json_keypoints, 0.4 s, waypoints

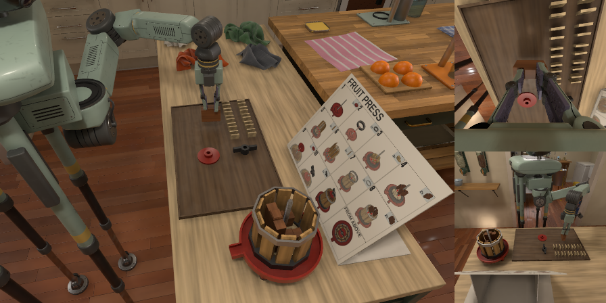R 593 57 109, 1 1 -100, 93 -38 0, 22. Base. Camera 301 -699 702, 30 64 -71, 91 -42 0
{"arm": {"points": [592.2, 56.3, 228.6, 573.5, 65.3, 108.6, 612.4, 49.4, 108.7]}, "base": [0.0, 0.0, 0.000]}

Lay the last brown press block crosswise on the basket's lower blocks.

{"arm": {"points": [596.8, -84.0, 278.6, 589.6, -76.9, 158.6, 604.1, -91.0, 158.6]}, "base": [-0.1, 0.1, 0.000]}
